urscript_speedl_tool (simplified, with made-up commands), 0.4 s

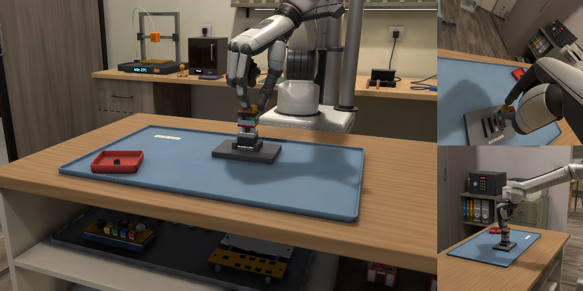R 77 176 872, -9 99 -5, -88 -10 -47, 5, tips 21 46 177, 22 84 178, 9 62 105, -14 57 94, -30 55 85. Base. Camera 312, 0 30 95, 100 -1 0

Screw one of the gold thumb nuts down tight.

speedl(in_tool([0.000, 0.000, 0.000, 0.00, 0.00, 0.00]), a=5)
rq_move(255)
set_thumb([0.002, 0.016, -0.005])
set_index([0.004, -0.024, -0.005])
set_middle([0.000, 0.000, -0.004])
set_ring([0.000, 0.000, -0.003])
set_little([0.000, 0.001, -0.004])
set_base([0.000, 0.000, 0.000])
